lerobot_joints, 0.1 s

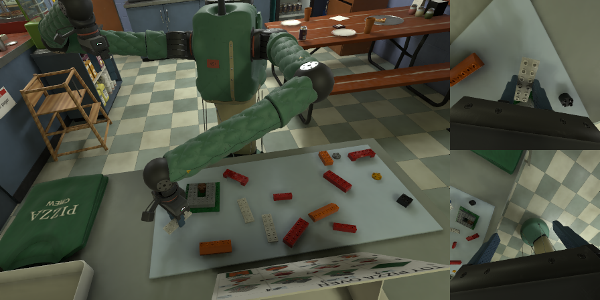R joints 115 65 -84 121 -65 108 -87, 576 -324 385, 0 0 -100, -52 -85 0, 110. L joints 99 18 -109 76 102 -76 26, 915 -4 57, 1 0 -100, -49 -87 0, 31. Torso joints 576. Base. Camera 1290 279 715, -72 -20 -66, -20 98 -8
{"right_j1.pos": 115.5, "right_j2.pos": 64.5, "right_j3.pos": -83.6, "right_j4.pos": 120.9, "right_j5.pos": -65.0, "right_j6.pos": 108.4, "right_j7.pos": -87.3, "right_grip.pos": 100, "left_j1.pos": 99.1, "left_j2.pos": 18.1, "left_j3.pos": -108.5, "left_j4.pos": 75.5, "left_j5.pos": 102.0, "left_j6.pos": -76.3, "left_j7.pos": 25.5, "left_grip.pos": 28, "t1.pos": 576.0, "forward.pos": 0.0, "left.pos": 0.0, "turn_left.pos": 0.0}

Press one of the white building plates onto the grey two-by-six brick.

{"right_j1.pos": 115.4, "right_j2.pos": 64.5, "right_j3.pos": -83.6, "right_j4.pos": 120.9, "right_j5.pos": -65.0, "right_j6.pos": 108.4, "right_j7.pos": -87.3, "right_grip.pos": 100, "left_j1.pos": 99.4, "left_j2.pos": 20.1, "left_j3.pos": -108.0, "left_j4.pos": 79.2, "left_j5.pos": 101.4, "left_j6.pos": -76.9, "left_j7.pos": 18.0, "left_grip.pos": 0, "t1.pos": 576.4, "forward.pos": 0.1, "left.pos": 0.0, "turn_left.pos": 0.0}
